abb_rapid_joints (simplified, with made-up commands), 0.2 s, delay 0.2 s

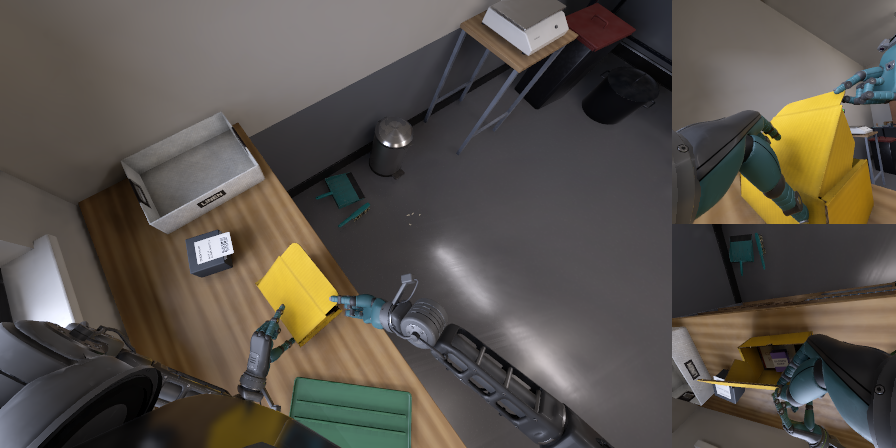R joints 32 44 -80 118 -111 42 -51, 267 53 216, -27 95 -11, 13 -8 -99, 0, tips 15 40 124, 17 53 125, 7 45 63, -10 43 55. L joints -17 37 -83 94 86 98 -26, 155 150 104, 79 -17 -59, -59 -49 -64, 71, tips 15 12 123, 15 -104 124, 6 -43 74, -10 -40 66. Torso joints 757. Base. Head 26 69. Camera 210 24 895, 33 16 -93, 43 -90 0
T_ROB_R: MoveAbsJ [31.9,44.4,-80.3,117.7,-111.0,41.6,-51.1], v10, fine, tool0;
T_ROB_R: g_MoveTo 0.0;
T_ROB_R: Set_thumb [15.3,40.4,124.3];
T_ROB_R: Set_index [17.3,53.1,124.9];
T_ROB_R: Set_middle [6.6,44.8,62.6];
T_ROB_R: Set_ring [-10.0,43.4,55.3];
T_ROB_L: MoveAbsJ [-17.0,37.0,-83.5,93.7,85.6,97.9,-26.0], v10, fine, tool0;
T_ROB_L: g_MoveTo 70.7;
T_ROB_L: Set_thumb [14.7,11.9,123.1];
T_ROB_L: Set_index [14.8,-104.2,123.8];
T_ROB_L: Set_middle [6.4,-43.3,74.3];
T_ROB_L: Set_ring [-10.2,-40.5,66.1];
Set_torso [757.2];
Set_base [0.0,0.0,0.0];
Set_head [25.7,68.8];

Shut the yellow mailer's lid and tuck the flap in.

T_ROB_R: MoveAbsJ [27.4,44.0,-77.6,109.7,-89.9,37.0,-61.8], v200, fine, tool0;
T_ROB_R: Set_thumb [22.2,66.4,112.3];
T_ROB_R: Set_index [20.3,32.0,114.6];
T_ROB_R: Set_middle [6.6,44.8,62.5];
T_ROB_R: Set_ring [-10.0,43.0,55.7];
T_ROB_L: MoveAbsJ [-17.0,36.9,-83.4,93.7,85.6,98.0,-25.9], v10, fine, tool0;
T_ROB_L: g_MoveTo 69.8;
T_ROB_L: Set_thumb [15.7,10.9,123.1];
T_ROB_L: Set_index [14.9,-104.4,123.8];
T_ROB_L: Set_middle [6.4,-43.3,73.7];
T_ROB_L: Set_ring [-10.2,-40.2,65.6];
